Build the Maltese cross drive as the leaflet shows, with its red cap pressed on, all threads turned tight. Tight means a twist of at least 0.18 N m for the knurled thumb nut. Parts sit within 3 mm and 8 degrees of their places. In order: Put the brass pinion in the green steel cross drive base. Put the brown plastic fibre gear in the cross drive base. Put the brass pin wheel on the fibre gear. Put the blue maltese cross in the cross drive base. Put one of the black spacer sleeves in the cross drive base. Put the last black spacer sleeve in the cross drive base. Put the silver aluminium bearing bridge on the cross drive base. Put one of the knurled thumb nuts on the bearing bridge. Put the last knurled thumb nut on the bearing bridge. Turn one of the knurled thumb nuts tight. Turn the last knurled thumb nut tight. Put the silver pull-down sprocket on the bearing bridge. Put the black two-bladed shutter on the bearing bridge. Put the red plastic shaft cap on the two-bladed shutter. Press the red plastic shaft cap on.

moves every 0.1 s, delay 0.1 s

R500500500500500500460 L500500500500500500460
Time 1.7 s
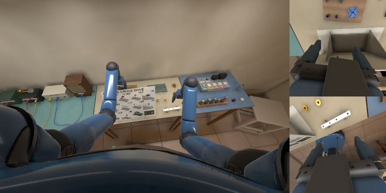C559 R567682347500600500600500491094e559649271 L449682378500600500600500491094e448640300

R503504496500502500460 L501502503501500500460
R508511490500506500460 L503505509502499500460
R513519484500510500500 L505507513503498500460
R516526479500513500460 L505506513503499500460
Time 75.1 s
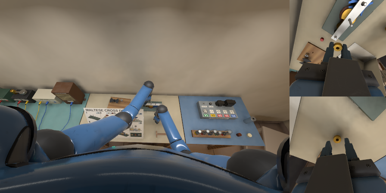C559 R530729324500600500573500569040e553654249 L498714361484598492543500410024e471639295

L498510502
R500499499500500500500 L499502499500499500500
hold
hold
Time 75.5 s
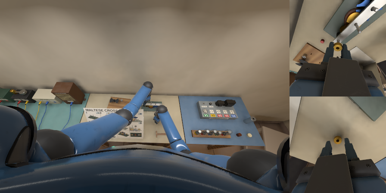C559 R530730324500600500573500568040e553654249 L497718362485598492547500412024e472637299

hold
hold
L501500501
hold
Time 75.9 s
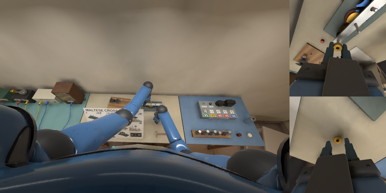C559 R530730324500600500573500568040e552654249 L497718362484598492547500412024e472637298

R500499500
hold
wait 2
R500500500 L500501500
L500503500
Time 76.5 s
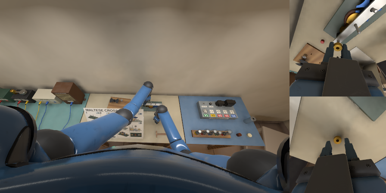C559 R530729324500600500573500568040e553654249 L498718362484598492547500412024e472637299

L500504500
L500506499
L500507499
L500507500
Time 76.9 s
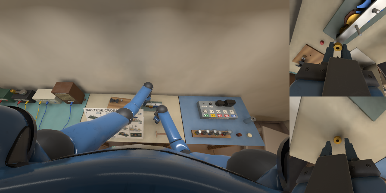C559 R530729324500600500573500568040e553654249 L498720362484598492547500412024e472636300

R500500500
hold
hold
R499507500
R499514500
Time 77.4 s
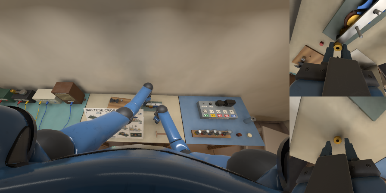C559 R530730324500600500573500568040e553654249 L498721362484598492547500412024e473635301

R500515500
R500512500
R500507500
hold
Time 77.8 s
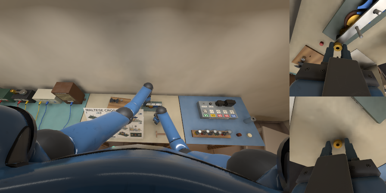C559 R530736324500600500573500568040e552654251 L498721362484598492547500412024e473635301

hold
R500500500500500500461
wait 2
R500499500
hold
